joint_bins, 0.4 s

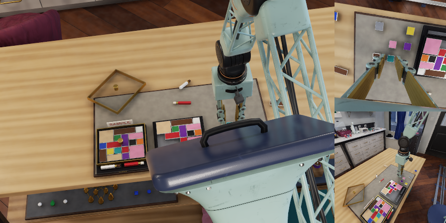R joints -9 44 115 1 21 9, 715 112 857, 0 0 -100, 0 100 0, 36. Torso joints 155. Base. Camera -291 300 2301, 60 1 -80, -9 -99 -8

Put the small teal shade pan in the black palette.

127 132 128 128 124 129 52 128 128 128 128
